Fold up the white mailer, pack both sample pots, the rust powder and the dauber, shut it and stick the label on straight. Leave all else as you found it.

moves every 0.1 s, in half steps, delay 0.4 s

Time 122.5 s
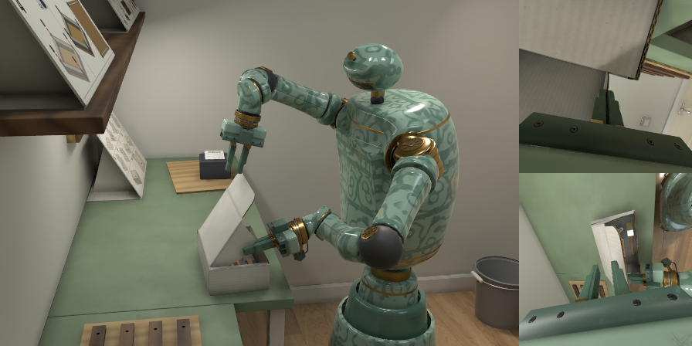C519 R484619600476597495595525521021e503572675 L492658566406525475526503404002e565628512

hold
hold
R508506501500502500500
R518514504500504500514
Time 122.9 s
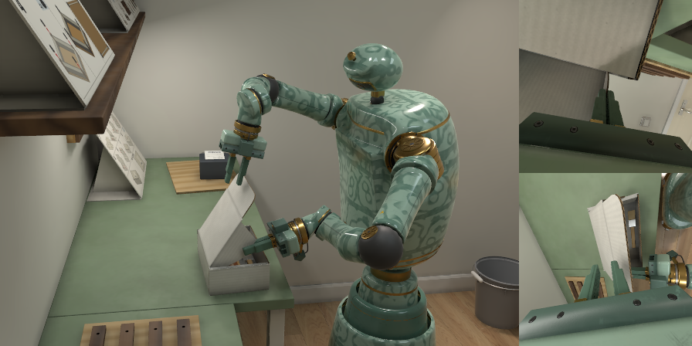C519 R484623592475597494594525522021e505576666 L492658566406525475526503404002e565628512

R524520505
R524522505500500500520
R518530504
R510536503500500500516
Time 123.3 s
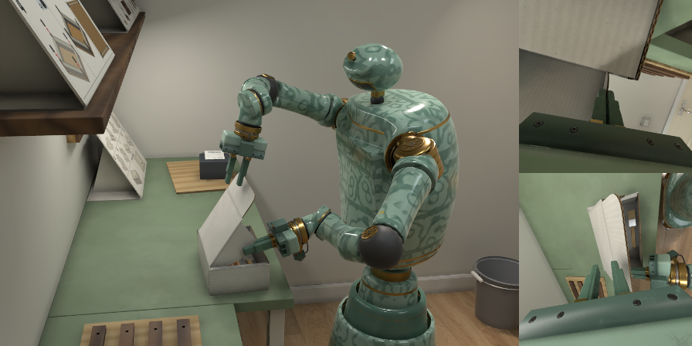C519 R484623592475597494594526521021e505576667 L492658566406525475526503404002e565628512

R498548502
R490554499
R482550498502498500500
R482542498502498500488
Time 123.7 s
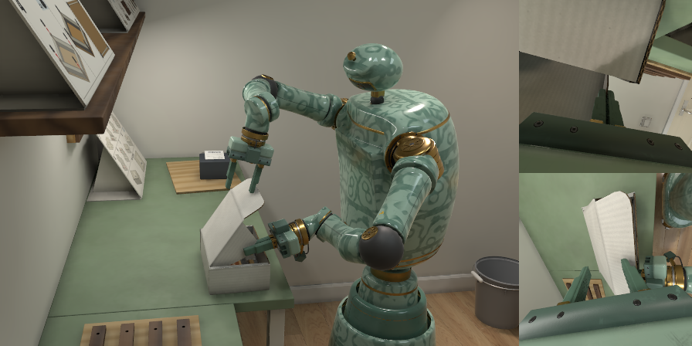C519 R488628592474597494594526520055e504577668 L493659566406524476525504403002e565628512

R486536498500500500500
R488528499500500502507
R498510500500500504500
R508490503497500508507
